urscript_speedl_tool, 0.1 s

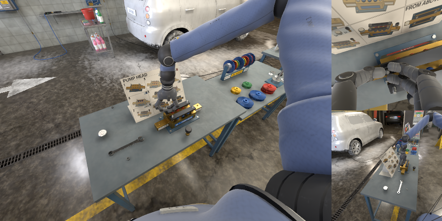R 7 594 567, 0 100 0, 99 0 17, 3, tips 0 -14 158, 15 11 160, -15 11 160. Base. Head -15 46. Camera 696, 0 72 69, 100 0 0

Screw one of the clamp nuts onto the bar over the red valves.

speedl(in_tool([-0.003, -0.002, -0.005, -0.04, 0.00, 1.82]), a=5)
rq_move(255)
set_thumb([0.000, 0.000, 0.000])
set_index([0.000, 0.000, 0.000])
set_middle([0.000, -0.007, -0.010])
set_base([0.000, 0.000, 0.00])
set_head([0.00, 0.00])
